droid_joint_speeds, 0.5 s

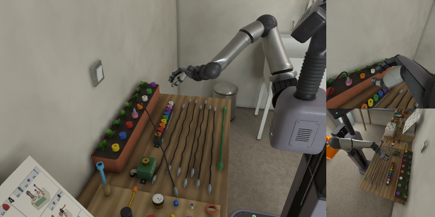R joints 161 33 26 125 57 60 -14, 546 -168 279, 72 22 -66, 45 -87 19, 21, tips 13 22 104, 20 56 105, 5 56 105, -9 34 55. Torso joints 730. Base. Camera 325 809 808, 22 -80 -56, -97 -24 -5

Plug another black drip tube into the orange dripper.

[-0.13, -0.03, -0.44, -0.22, -1.14, -0.15, 0.58, 0.74, 0.000, 0.000, 0.000, 0.000, 0.000, 0.000, 0.000, 0.000, 0.000, 0.000, 0.000, 0.000, -0.001, 0.000, 0.000, 0.000]
